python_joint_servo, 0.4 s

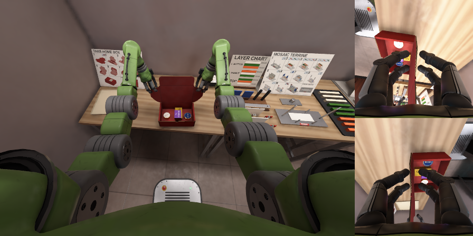R joints 1 65 -7 53 74 -145 -118, 689 -146 225, -3 25 -97, -100 -1 3, 18, tips 18 -16 147, 18 18 147, -18 18 147, -18 -18 147. L joints 2 49 26 32 67 -136 -119, 686 158 223, 0 -26 -97, 99 12 -3, 20, tips 19 19 146, 18 -17 147, -18 -18 147, -18 17 147. Torso joints 744. Base. Head 0 57. Camera 106 0 777, 54 0 -84, 0 -100 0
right.servo_j([0.020, 1.131, -0.129, 0.923, 1.290, -2.536, -2.057])
right.gripper.move(0.018)
right.move_thumb(0.018, -0.016, 0.147)
right.move_index(0.018, 0.018, 0.147)
right.move_middle(-0.018, 0.018, 0.147)
right.move_ring(-0.018, -0.018, 0.147)
left.servo_j([0.040, 0.861, 0.455, 0.555, 1.166, -2.381, -2.082])
left.gripper.move(0.020)
left.move_thumb(0.019, 0.019, 0.146)
left.move_index(0.018, -0.017, 0.147)
left.move_middle(-0.018, -0.018, 0.147)
left.move_ring(-0.018, 0.017, 0.147)
torso.move(0.744)
base.move(0.000, 0.000, 0.000)
head.move(0.001, 1.002)

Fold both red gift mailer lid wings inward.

right.servo_j([0.012, 1.112, -0.145, 0.925, 1.227, -2.459, -2.116])
right.gripper.move(0.004)
right.move_thumb(0.018, -0.009, 0.147)
right.move_index(0.018, 0.010, 0.147)
right.move_middle(-0.018, 0.010, 0.147)
right.move_ring(-0.018, -0.010, 0.147)
left.servo_j([0.032, 0.845, 0.418, 0.584, 1.131, -2.331, -2.129])
left.gripper.move(0.006)
left.move_thumb(0.019, 0.012, 0.146)
left.move_index(0.018, -0.009, 0.147)
left.move_middle(-0.018, -0.010, 0.147)
left.move_ring(-0.018, 0.007, 0.147)
